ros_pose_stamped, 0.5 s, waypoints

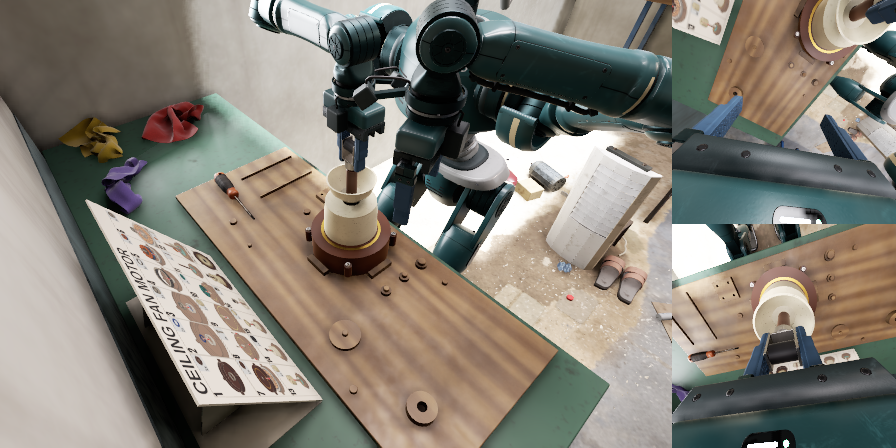R 386 43 1078, 0 0 -100, 5 100 0, 34. L 427 225 1139, -1 0 -100, -95 -33 1, 110. Base. Camera 784 460 1485, -46 -54 -71, -75 66 -1
right_pose: {position: {x: 0.3858, y: 0.0431, z: 1.0777}, orientation: {x: -0.027, y: -1.000, z: -0.001, w: 0.000}}
right_gripper: {position: 0.0336}
left_pose: {position: {x: 0.4271, y: 0.2248, z: 1.1389}, orientation: {x: 0.815, y: -0.580, z: -0.001, w: 0.003}}
left_gripper: {position: 0.1096}
base: {forward: 0.0000, left: 0.0000, turn_left: 0.000}

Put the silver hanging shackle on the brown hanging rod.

right_pose: {position: {x: 0.3854, y: 0.0434, z: 1.0776}, orientation: {x: -0.539, y: -0.842, z: -0.001, w: 0.004}}
right_gripper: {position: 0.0218}
base: {forward: 0.0001, left: -0.0001, turn_left: 0.000}
